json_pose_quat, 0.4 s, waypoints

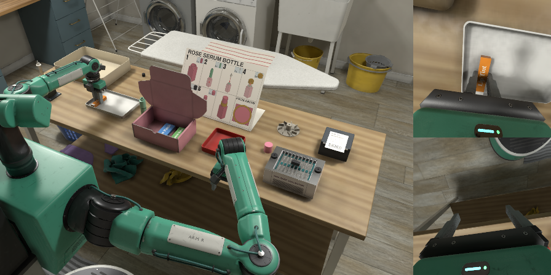R 463 -433 80, 0 0 -100, 0 100 0, 110. L 770 437 21, 0 -1 -100, -3 -100 1, 21. Base. Camera -312 -745 1045, 68 35 -65, 46 -89 -1
{"right": {"position": [0.463, -0.433, 0.080], "rotation": [0.001, 0.000, -1.000, 0.000], "gripper": 0.110}, "left": {"position": [0.770, 0.437, 0.021], "rotation": [0.003, 1.000, -0.017, -0.001], "gripper": 0.021}, "base": [0.000, 0.000, 0.000]}

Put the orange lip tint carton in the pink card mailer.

{"left": {"position": [0.768, 0.433, 0.053], "rotation": [0.003, 1.000, -0.016, 0.001], "gripper": 0.018}, "base": [0.000, 0.000, 0.001]}
